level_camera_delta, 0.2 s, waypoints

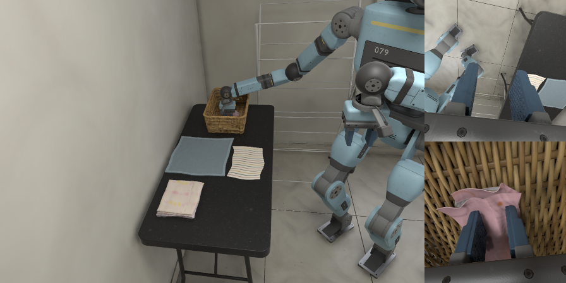R 9 1019 1595, 1 100 0, -99 1 17, 27. L 345 511 646, 0 100 0, -99 1 17, 40. Camera 1783, -5 60 80, 100 9 0

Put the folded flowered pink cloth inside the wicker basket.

R497502501500500500504 L499500500
